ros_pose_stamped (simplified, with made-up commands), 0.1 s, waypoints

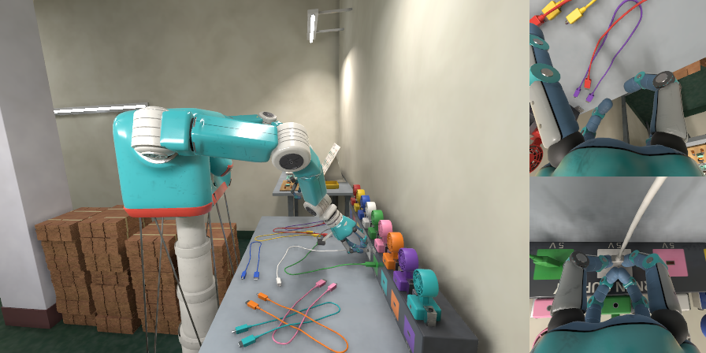R 584 -39 49, 69 -1 -72, 54 67 51, 8, tips 0 -16 119, 15 0 120, 0 5 115, -4 0 115. L 425 306 120, 0 0 -100, -99 -14 0, 26, tips 0 20 111, 96 0 108, 0 -20 111, -96 0 109. Base. Camera 318 -886 465, -6 98 -19, 100 5 -5
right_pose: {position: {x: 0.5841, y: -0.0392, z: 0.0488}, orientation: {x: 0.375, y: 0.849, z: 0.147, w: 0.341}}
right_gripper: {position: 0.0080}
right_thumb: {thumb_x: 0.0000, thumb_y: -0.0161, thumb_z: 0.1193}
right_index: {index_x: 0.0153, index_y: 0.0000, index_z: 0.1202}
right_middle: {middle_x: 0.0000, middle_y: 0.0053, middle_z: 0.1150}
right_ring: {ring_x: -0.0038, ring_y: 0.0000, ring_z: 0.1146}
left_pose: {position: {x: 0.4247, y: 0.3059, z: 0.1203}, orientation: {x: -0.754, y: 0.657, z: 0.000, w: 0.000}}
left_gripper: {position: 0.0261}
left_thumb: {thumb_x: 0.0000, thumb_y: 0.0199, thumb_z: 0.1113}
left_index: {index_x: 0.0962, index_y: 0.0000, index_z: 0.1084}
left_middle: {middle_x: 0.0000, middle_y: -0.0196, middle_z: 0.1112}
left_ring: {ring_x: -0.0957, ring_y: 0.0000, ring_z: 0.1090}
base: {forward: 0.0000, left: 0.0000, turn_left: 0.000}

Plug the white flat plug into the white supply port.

right_pose: {position: {x: 0.5918, y: -0.0417, z: 0.0498}, orientation: {x: 0.375, y: 0.847, z: 0.147, w: 0.347}}
right_gripper: {position: 0.0000}
right_thumb: {thumb_x: 0.0000, thumb_y: 0.0128, thumb_z: 0.0964}
right_index: {index_x: -0.0248, index_y: 0.0000, index_z: 0.0783}
right_middle: {middle_x: 0.0000, middle_y: -0.0233, middle_z: 0.0853}
right_ring: {ring_x: 0.0226, ring_y: 0.0000, ring_z: 0.0859}
left_pose: {position: {x: 0.4260, y: 0.3058, z: 0.1202}, orientation: {x: -0.753, y: 0.658, z: 0.001, w: 0.002}}
left_thumb: {thumb_x: 0.0000, thumb_y: 0.0189, thumb_z: 0.1112}
left_index: {index_x: 0.0963, index_y: 0.0000, index_z: 0.1083}
left_middle: {middle_x: 0.0000, middle_y: -0.0203, middle_z: 0.1109}
left_ring: {ring_x: -0.0963, ring_y: 0.0000, ring_z: 0.1089}
base: {forward: -0.0004, left: 0.0000, turn_left: 0.000}
